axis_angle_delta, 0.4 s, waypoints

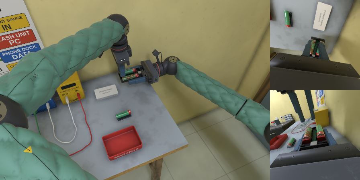R 832 487 66, -35 94 0, 94 35 -1, 58. L 809 514 122, 0 0 -100, 94 35 0, 25. Camera 173 411 728, 66 5 -75, 4 -100 -4

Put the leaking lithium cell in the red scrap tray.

right position: 0.0 0.0 0.0; rotation: -0.72 -0.67 0.20 0.7; gripper: 4.8
left position: 0.6 -3.4 -0.3; rotation: -0.75 0.45 0.49 0.3
